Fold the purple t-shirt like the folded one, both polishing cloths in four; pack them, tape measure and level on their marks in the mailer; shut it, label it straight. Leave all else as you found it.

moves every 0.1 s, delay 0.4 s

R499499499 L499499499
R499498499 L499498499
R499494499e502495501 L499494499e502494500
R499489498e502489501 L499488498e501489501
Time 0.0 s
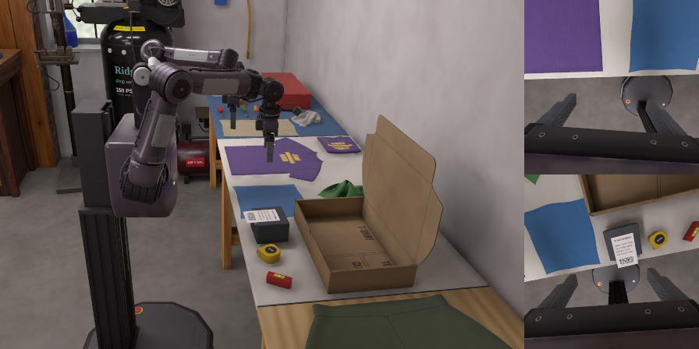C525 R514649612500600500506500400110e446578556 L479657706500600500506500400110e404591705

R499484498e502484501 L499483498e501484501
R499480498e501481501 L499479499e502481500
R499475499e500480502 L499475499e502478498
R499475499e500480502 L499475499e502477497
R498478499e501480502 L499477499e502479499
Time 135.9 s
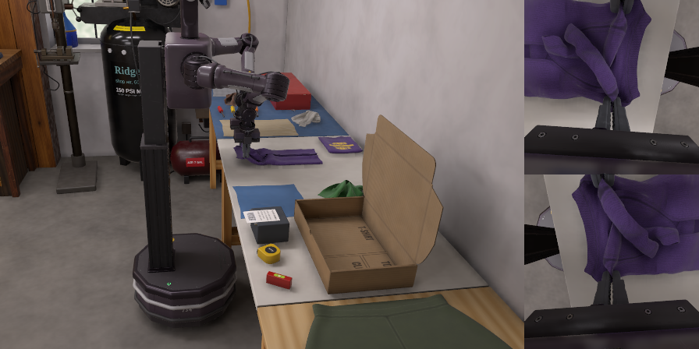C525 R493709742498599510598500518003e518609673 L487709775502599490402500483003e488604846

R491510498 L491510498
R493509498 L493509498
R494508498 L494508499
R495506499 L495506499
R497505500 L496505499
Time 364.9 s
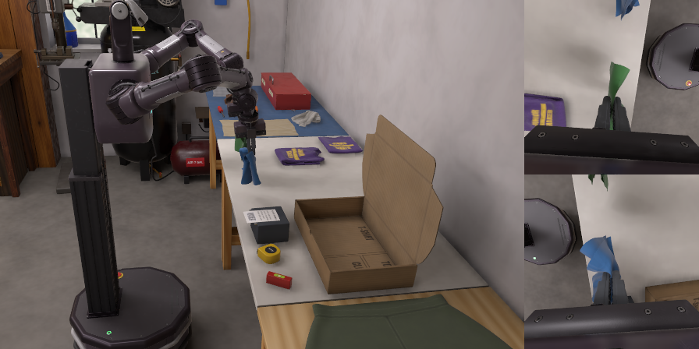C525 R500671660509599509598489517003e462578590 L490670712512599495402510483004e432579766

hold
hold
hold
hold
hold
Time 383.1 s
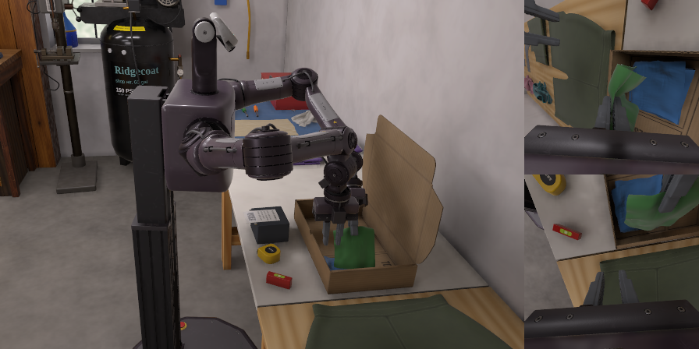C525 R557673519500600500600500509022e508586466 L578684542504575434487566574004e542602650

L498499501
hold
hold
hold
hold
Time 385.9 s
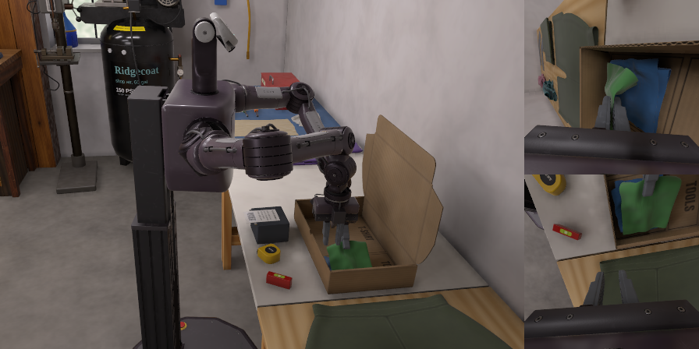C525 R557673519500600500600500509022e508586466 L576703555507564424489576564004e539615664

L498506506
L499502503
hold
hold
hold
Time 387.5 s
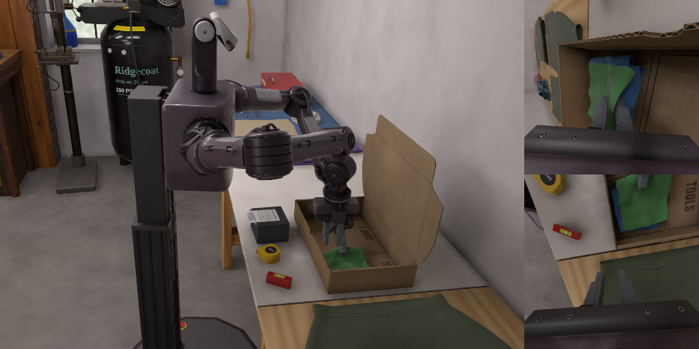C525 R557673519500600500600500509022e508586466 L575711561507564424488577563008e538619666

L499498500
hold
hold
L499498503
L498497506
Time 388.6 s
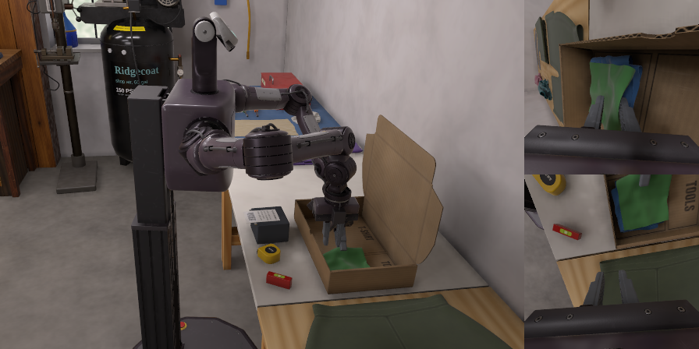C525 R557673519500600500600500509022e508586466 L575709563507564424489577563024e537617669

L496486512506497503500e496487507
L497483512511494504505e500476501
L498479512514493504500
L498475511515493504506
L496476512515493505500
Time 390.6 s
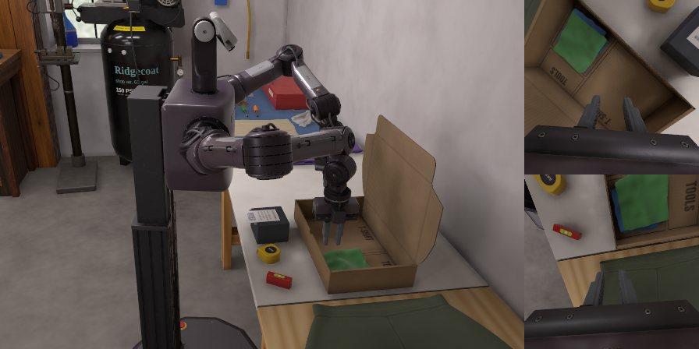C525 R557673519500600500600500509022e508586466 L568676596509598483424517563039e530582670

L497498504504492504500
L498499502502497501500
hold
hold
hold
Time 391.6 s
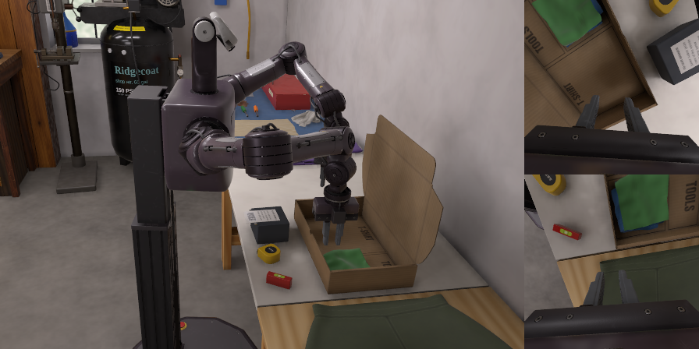C525 R557673519500600500600500509022e508586466 L566673602500600500409500542039e532580664

B485531504
L499500501 B483536504
B481540505
B479544505
B477548506
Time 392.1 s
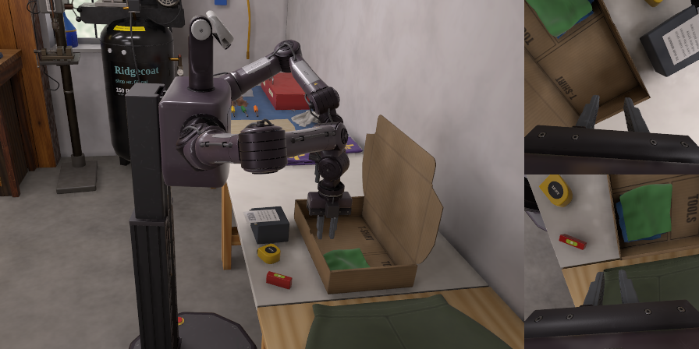C525 R552673530500600500600500510022e503586479 L560673613500600500409500541039e525580677

B475552506
B473555507
B472558507
B471560508
B470562508
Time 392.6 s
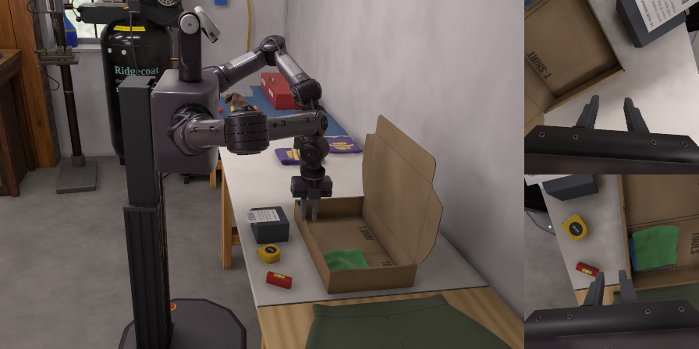C525 R541673556500600500599500512022e493586505 L548673639500600500408500539039e510580704

B469563508
B469564507
B469564508
B469564508
B469563508
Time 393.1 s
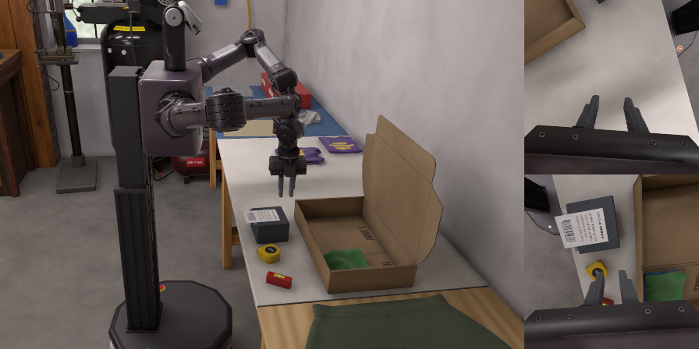C525 R525673592500600500599500514022e478586540 L530673675500600500407500537039e490580739

B470562507
B471560507
B472558507
B474555507
B475552506
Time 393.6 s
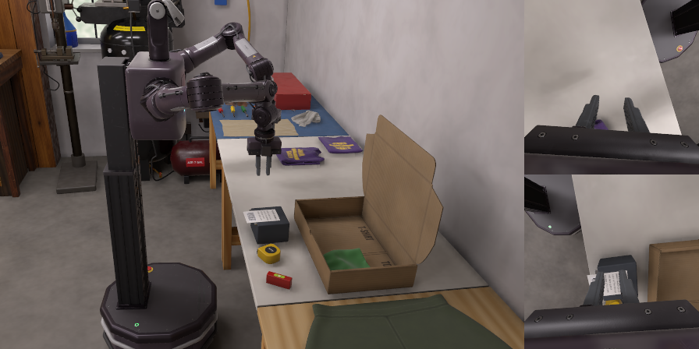C525 R507673629500600500598500517022e462586576 L509673713500600500406500534039e467580775

B476549506
B478545505
B481540505
B483535504
B486530504
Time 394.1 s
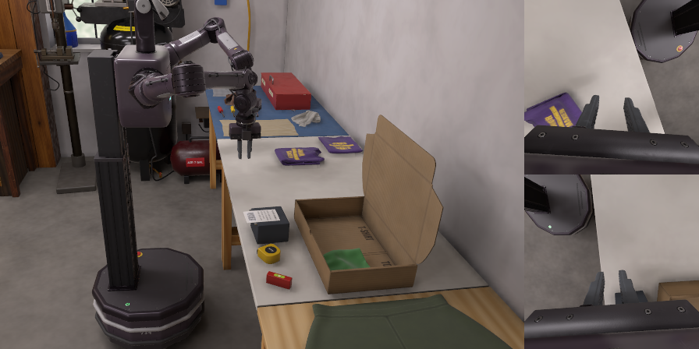C525 R490673662500600500598500520022e447586606 L490673745500600500405500532039e447580805

B488525503
B491520502
B493514502
B496508501
hold
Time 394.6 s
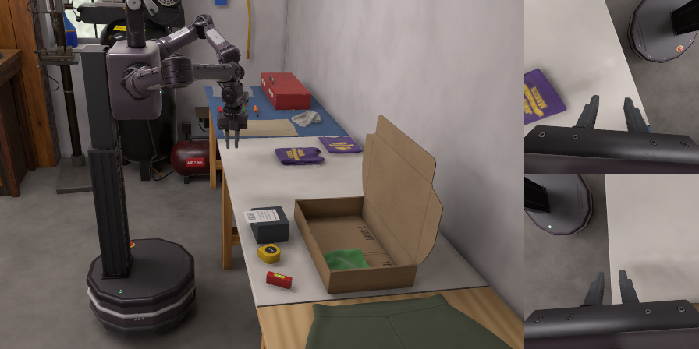C525 R479673682500600500598500522022e437586624 L477673766500600500405500530039e434580824

hold
hold
hold
hold
R498499502
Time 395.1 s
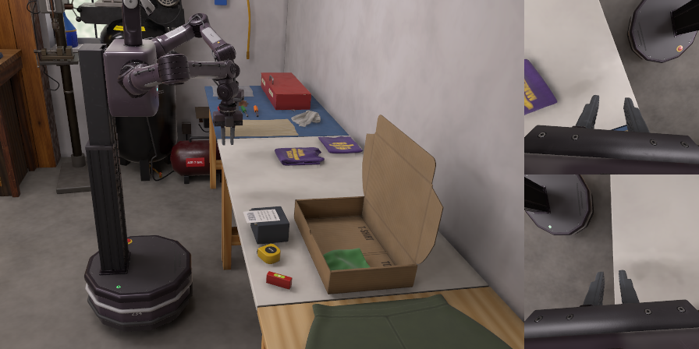C525 R475673688500600500598500522022e435586628 L473673771500600500404500529039e432580828

R501500504501500498500 L501501501499498498500
R505502507502500497497 L505502501498496496495
R509505511503500496500 L509505502498495495500
R513507516503500496500 L513507502498495495492
R517509520503500496500 L518509504498496496500
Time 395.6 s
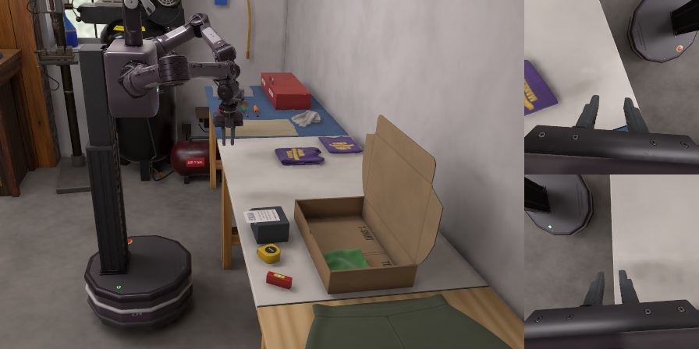C525 R476673688501600500598499522022e435586628 L474673771501600500404501529039e432580828

R521510525503500496500 L521511504498496496500
R524512528503500496497 L524513505498495495500
R526513531503500495495e521502527 L526513505498495495494
R528514533503500495500e521502530 L528514505498496495500
R530515535503500496500 L530516505498496495500
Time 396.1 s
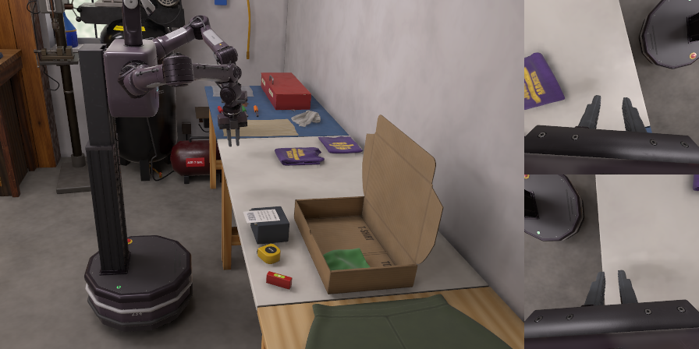C525 R484677695508600505597491522019e441587633 L482677771509600496403509520031e433584829

R531517536503500496500 L531517506498495495500
R532517537503500495497 L532517506498495495494e510514490
R532517537503500495500 L532516505498495495500e510514489
R532516537504500496500 L532516505498495495497e510516488
R532516536504500496500 L531516506498496495500
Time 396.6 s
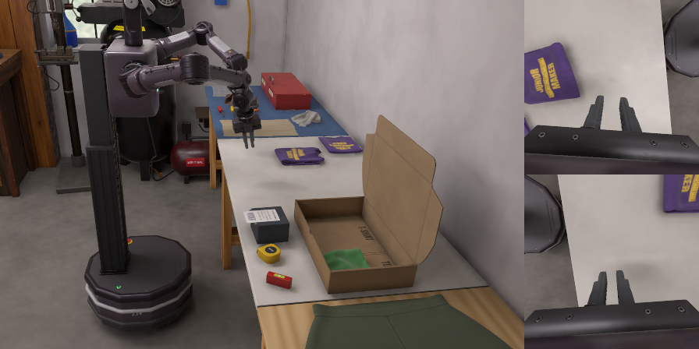C525 R501686713515598510596483521014e453590650 L498686773517598494402518511025e437592827

R531515535503500495500 L530515506498496495500
R529514533503500495500 L529515505498495495500
R526513531503501495497 L527514504498495494494
R524512527503501495500 L524512504498496494500
R522510524503500496500 L521510504498496495500
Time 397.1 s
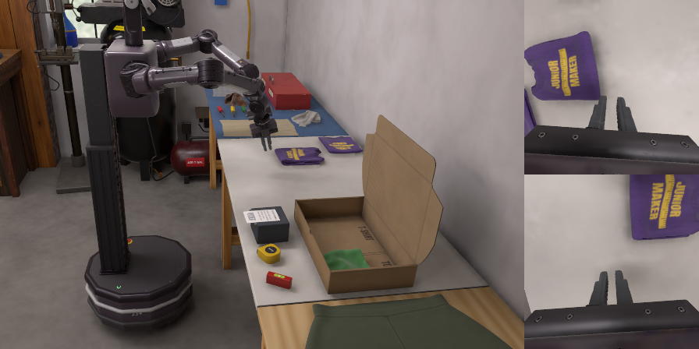C525 R521696732523596516595474520011e462599669 L517695775526596491404527502016e442600820

R518508520503500496500 L518508503498495495500
R515506516503500495500 L514506501498495495500
R510504511503500495500e499509514 L509504501498495495500
R506502506503500496500 L506501501498496495503
R502499503 L502500501499497497503
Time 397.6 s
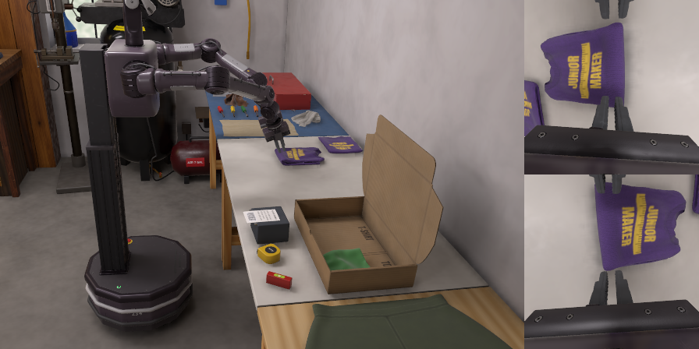C525 R536703747530593520592466518006e464609686 L531703777536593490407535492009e444609815

L499499500500499499503
R498499499500500499503 L498499499500500500497
R498500498500500499503
R499499499500500500503
R498499500500500500503
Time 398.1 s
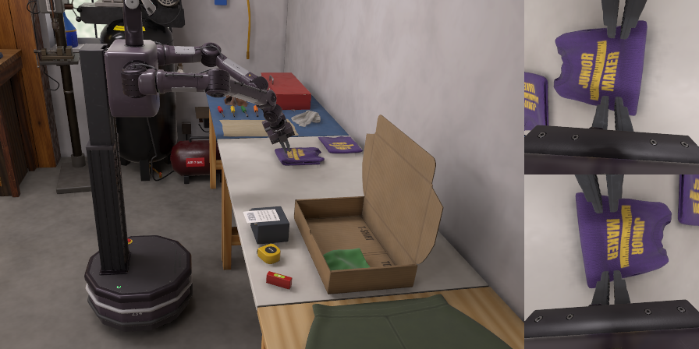C525 R541705752536590524590460516007e464611688 L536705778543590490410541484012e444611816

R498499500500500500500
hold
hold
hold
R498499499500500500503
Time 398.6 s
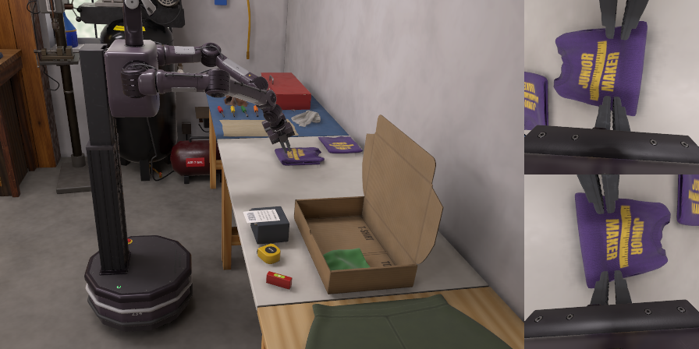C525 R541705752537590524590459516009e464611688 L536705778543590490410541484004e444611816

R498499499500500500503
R499499499500500500503
R499499499500500500503
R498499499500500500503
R498499499500500500495
R499499499
L499499499
hold
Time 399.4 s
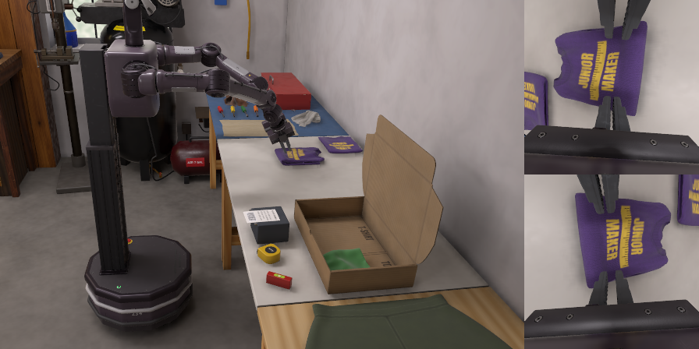C525 R540705752536590524590459516012e464611688 L536705778543590490410541484004e444611816

L498499499
hold
hold
hold
hold
hold
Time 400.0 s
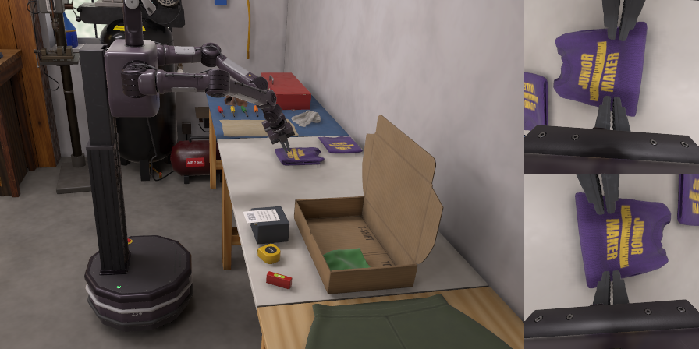C525 R541705752536590524590459516004e464611688 L536705778543590490410541484004e444611816

R500503500 L500503500
R502508501 L502508501
R503513502 L504514502
R504516502 L505516503
R503516502 L504516502
R502514501 L502514502
R500511500 L500511500
R498508500 L498508499
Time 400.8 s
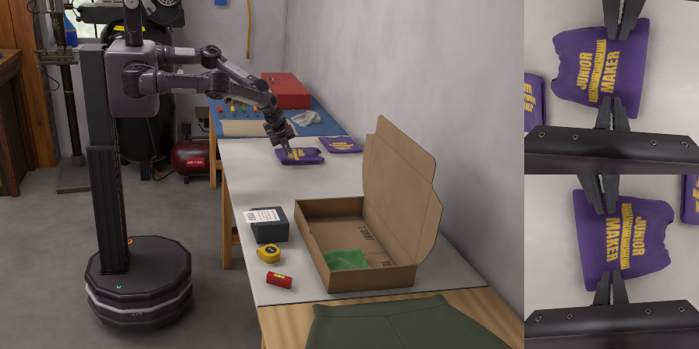C525 R542709753536590524590460516004e463616692 L538710778542590490410541484004e445616813

R498505499 L498505500
R498504499 L498504500
hold
hold
hold
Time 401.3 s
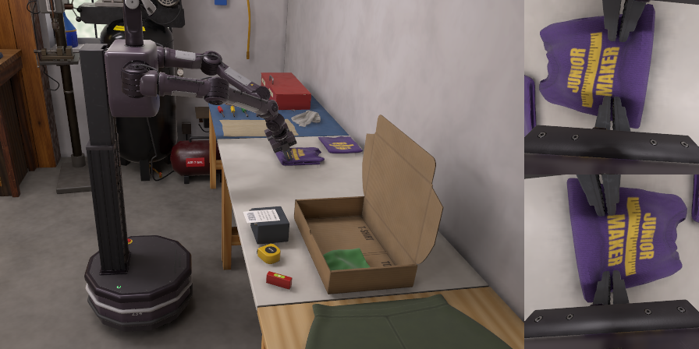C525 R544716753536590524590459516004e462622696 L539716779543590490410541484004e445620810

hold
R495501498 L496500499e501499496
R492501497 L493500499
R488501496 L489500498
R484501495 L484500497
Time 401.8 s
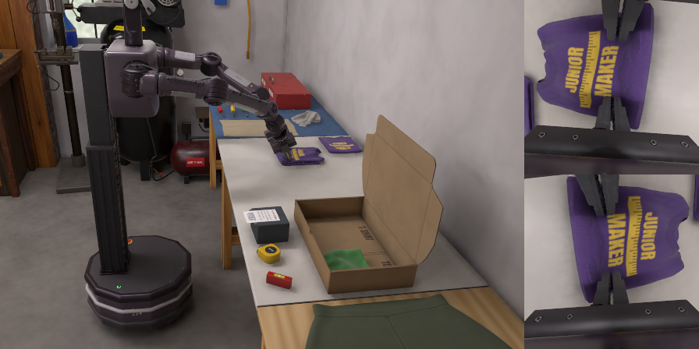C525 R544717753536590524590459516004e462622697 L539717779543590490410541484003e445621809

R479501495 L479500496
R475501494 L476501495
R471501493e503492483 L472501494
R469501492 L469500493
R467501491 L467500492e494494514
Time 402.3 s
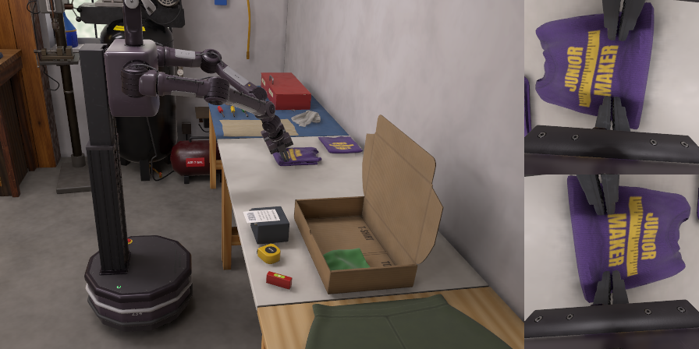C525 R538717752537590524590459516003e463619689 L533717778543590490410541484003e444618815

R465501491 L465501492e494493513
R463501491 L463501492
R462501491 L462501492
R461501491e500495486 L462501492
R461501491 L461501492
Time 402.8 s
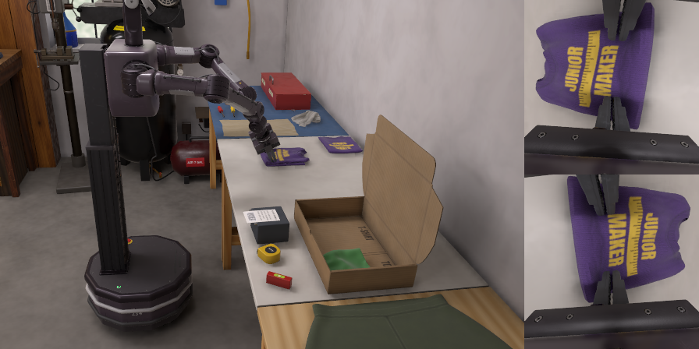C525 R521717749537590524590459516004e464614677 L517717775543590490410541484003e441613825

R461501490 L461501492
R462501490 L462501491e496499508
R463502491 L463501491e497499506
R465502491 L464501492e497500505
R466501492 L466501493
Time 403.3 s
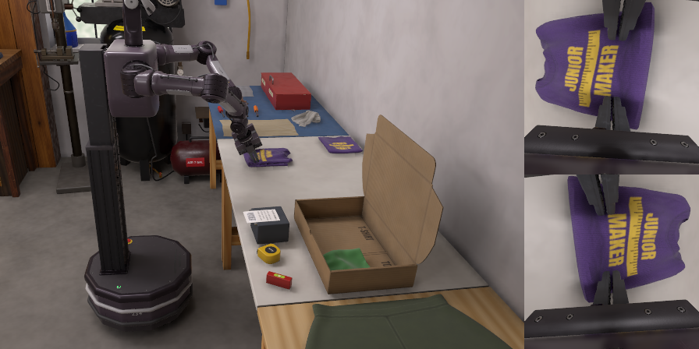C525 R501717746537590524590459516004e463611668 L496717771543590490410541484003e436612833

R468501492 L468501494
R471501493e499500498 L471501494
R475501493 L475501495
R478501494 L478501496
R482501495 L482501496
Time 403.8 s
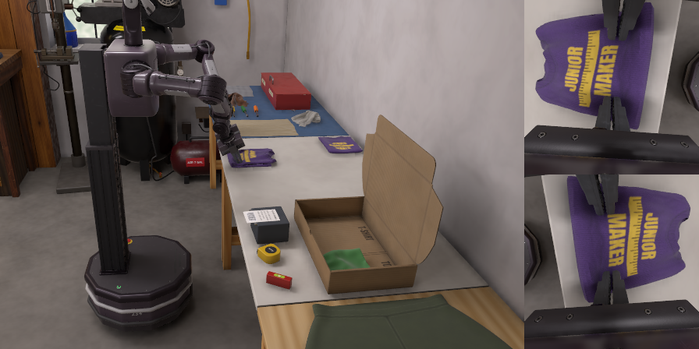C525 R483717742537590524590459516003e461611663 L478717768543590490410541484003e434612836

R487501497 L487501497e502500499
R491501497500500500506 L491500498500500501507
R493496498500500499500 L493495499500500499500
R494489498500500498511 L494489499500500498512
R494481498501500497500 L494482499501500497500
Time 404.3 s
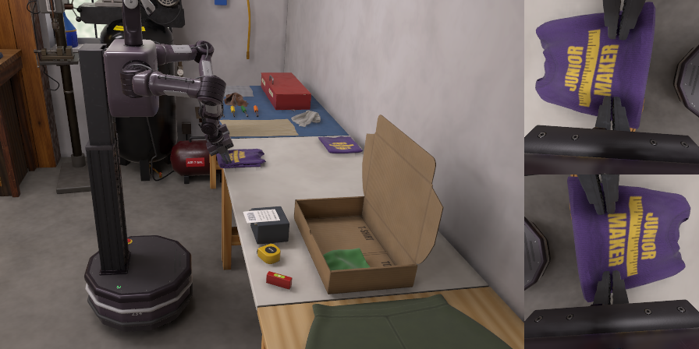C525 R473717741537590524590459516003e461611662 L468717766543590490410541484003e433613837

R492477498501500497516e499486498 L492477498501500497505
R493480498500500497500 L493479498501500497500
R495485499500500497500 L495485499501500497500
R497492500 L497492499
hold
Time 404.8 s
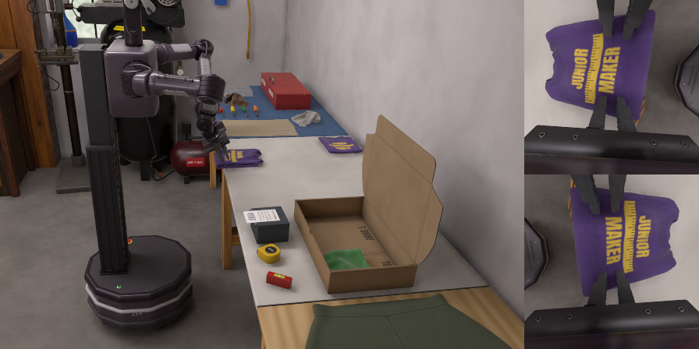C525 R469710740540588525588456516021e461608661 L465710766546588490412545484020e433610838

hold
hold
R498499499500500499511 L498499499500500499512
R493499498501500494500 L493499499501500495500e504499496
R487499497502500490523 L487499498502500491524e507503493
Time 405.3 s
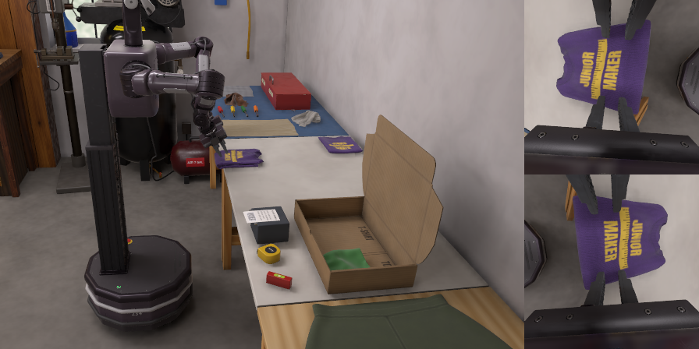C525 R468706740542587525587453516021e461606661 L464706765549587491413547485020e433609838

R480499495503500489500 L480499496503500488500
R476499493503500488517 L475499495503500488526
R479499494503500489500 L478499495503500489500
R483499496502500490500 L483499495502500490500e496551495
R488500498502500490500e498536507 L488500496502500490500e482561504
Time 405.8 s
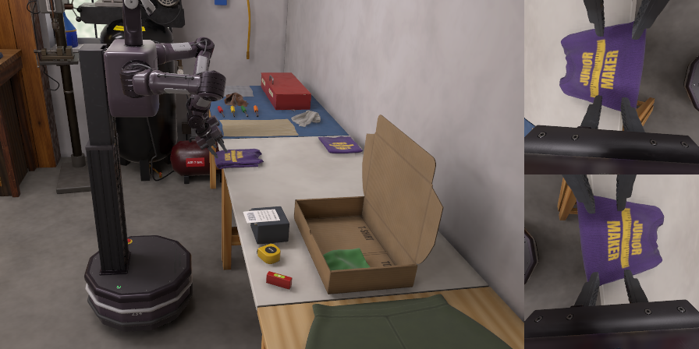C525 R463706738552581527581443515044e462609664 L458706765559581493419557486044e435611835

R492503500503500488500 L493503499503499488500e480550505
R495507500503500486503e496527512 L495507500503499486503e492528495
R496512499503500486500e495527517 L496512499503500486500e507512483
R498515499503500486500e496523522 L498515498503500486500e512509477
R499516499503500486500 L499517499504500486500e509512475
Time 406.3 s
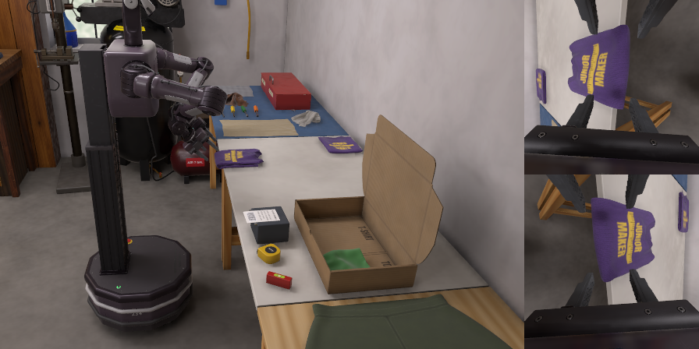C525 R455706737568567530567426512056e461625669 L450706763574567495433573488056e430637833

R498517499503500487500 L498517500504500486500
R497516500504500487500 L498515500503500486500
R498512500503500486504 L498512500502500487504e503513478
R499507500503500487500 L498508499503500488500e511500474
R499504499503500489500 L499504499503500489500e519487468
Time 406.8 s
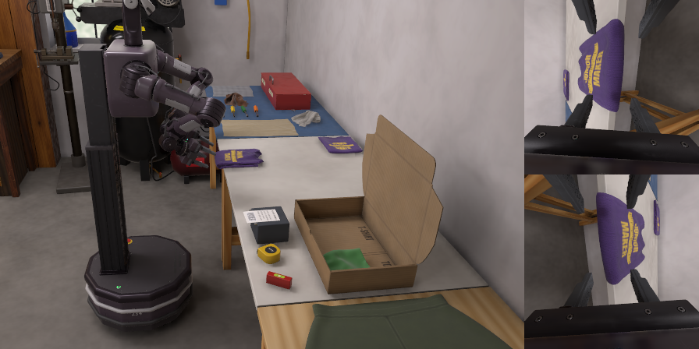C525 R454715736583545532545411509059e459639679 L449715763589545498455589492059e433646822

R500501499 Le515487478
R499500500500500498500e500499503
L499500501
R499499500 L499499501500500500500
hold
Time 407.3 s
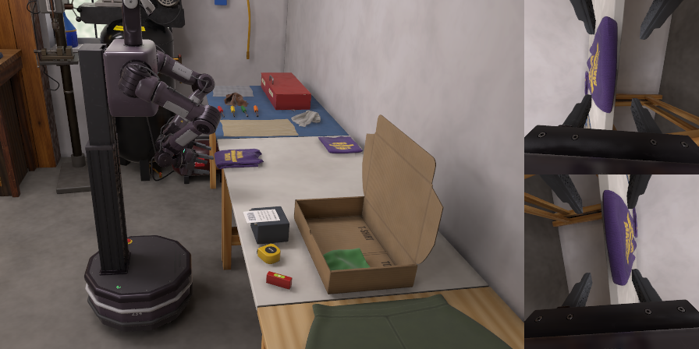C525 R454719736591525534525403504063e454647686 L449719763597525499475597496063e438646808

hold
hold
L499500500
hold
L500500500
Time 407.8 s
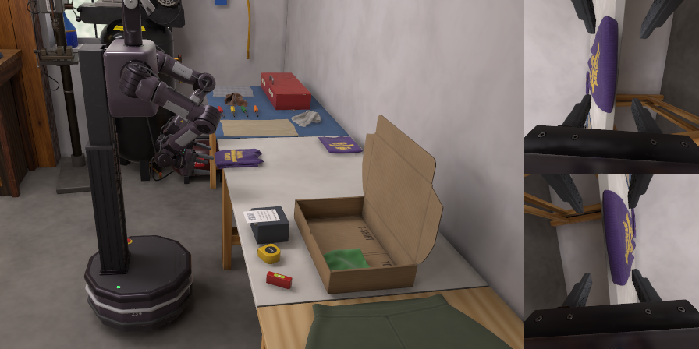C525 R454719737591525534525403505063e455647686 L449719763597525499475597495063e438645808

L500500500
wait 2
R503500501 L503500501
R507500502 L507500502
R512500503 L512500503
R515500504 L515500503
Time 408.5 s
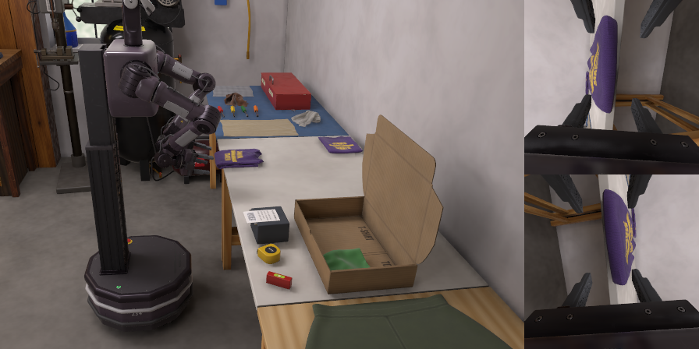C525 R454719736591525534525403505063e455647686 L449719763597526499474597495063e438645808

R517500504 L517499503
R516499504 L516499504
R513499503 L513500503
R508500502 L508500502
R504499501 L504499501
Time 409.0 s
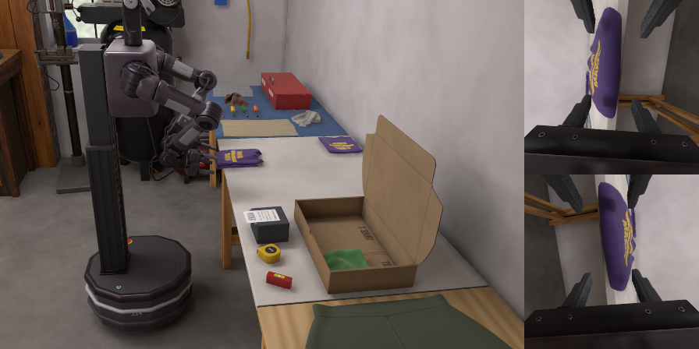C525 R461719738591525534525403505063e457643689 L457720765597526499474597495063e440641807

hold
hold
R499500499500500500487 L498499499500500500487
hold
R499499500
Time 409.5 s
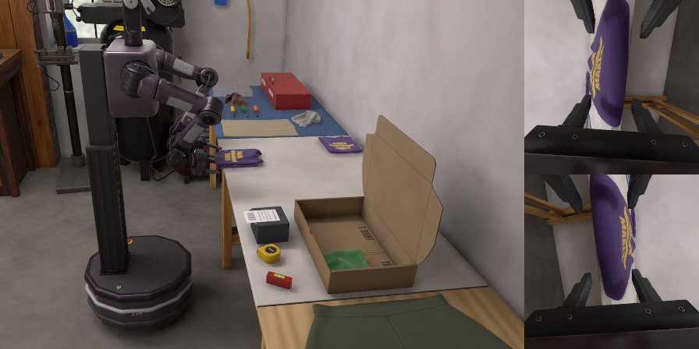C525 R466719739591525534525403505063e458640691 L461720766597526499474597495063e441638806

hold
hold
hold
R499499499500500500488 L500500500500500500488
hold
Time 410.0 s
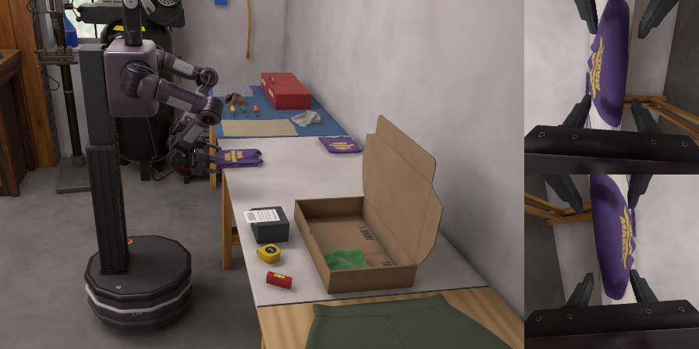C525 R466719739591525534525403505050e458640691 L461720765597526499474597495050e441638806

R499500500 L499499500
hold
hold
R499499500500500500487 L499499500500500499487
hold
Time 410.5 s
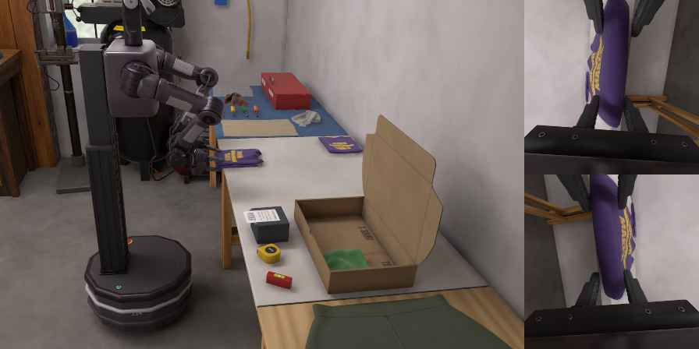C525 R466719739591525534525403505038e458640691 L461720765597526499474597495038e441638806

L499500499500500500500
hold
hold
R499499500500500500490 L499499500500500500490
R499499500500500500490 L499499500500500500490
R499500499500500500497 L500499500500500500497
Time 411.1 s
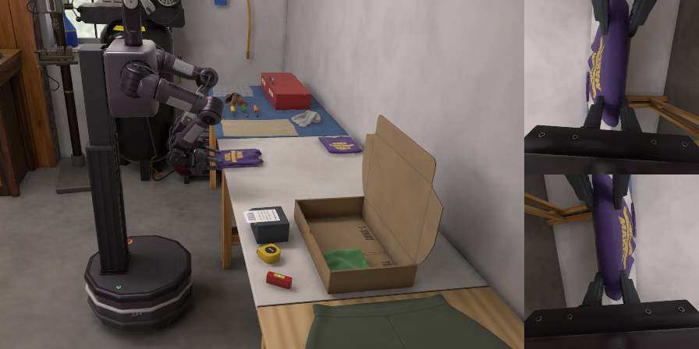C525 R466719739591525534525403505025e458640691 L461720765597525499475597495025e441638806

R499500499
hold
hold
hold
hold
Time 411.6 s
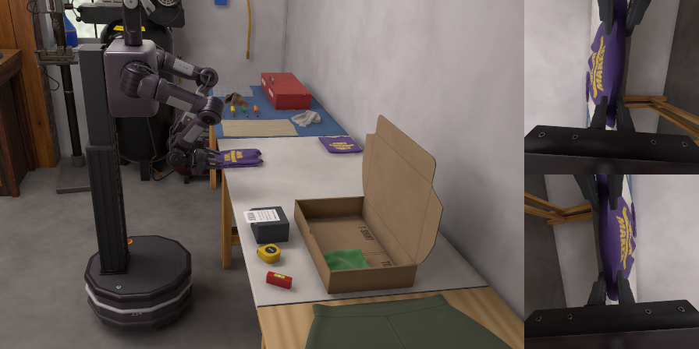C525 R466719739591525534525403505015e458640691 L461719766597525499475597495013e441638806

R499499500500500500494 L499500500500500500494
R499499500500500500494 L499500500500500500494
L499499500500500500494
hold
L499500500
